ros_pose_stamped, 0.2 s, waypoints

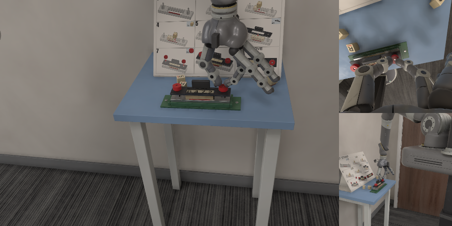R 571 -292 77, 1 0 -100, -9 -100 0, 5, tips 0 -19 176, 30 126 155, 0 10 174, -30 126 155. Base. Camera -114 -489 477, 72 40 -57, 42 -90 -11
pose: {position: {x: 0.5711, y: -0.2923, z: 0.0772}, orientation: {x: -0.999, y: 0.043, z: -0.003, w: 0.001}}
gripper: {position: 0.0054}
thumb: {thumb_x: 0.0000, thumb_y: -0.0191, thumb_z: 0.1759}
index: {index_x: 0.0303, index_y: 0.1263, index_z: 0.1551}
middle: {middle_x: 0.0000, middle_y: 0.0096, middle_z: 0.1739}
ring: {ring_x: -0.0303, ring_y: 0.1261, ring_z: 0.1554}
base: {forward: 0.0000, left: 0.0000, turn_left: 0.000}

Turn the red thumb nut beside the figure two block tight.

pose: {position: {x: 0.5706, y: -0.2905, z: 0.0702}, orientation: {x: -0.960, y: 0.279, z: -0.001, w: 0.001}}
gripper: {position: 0.0063}
thumb: {thumb_x: 0.0000, thumb_y: -0.0184, thumb_z: 0.1761}
middle: {middle_x: 0.0000, middle_y: 0.0121, middle_z: 0.1766}
ring: {ring_x: -0.0303, ring_y: 0.1255, ring_z: 0.1560}
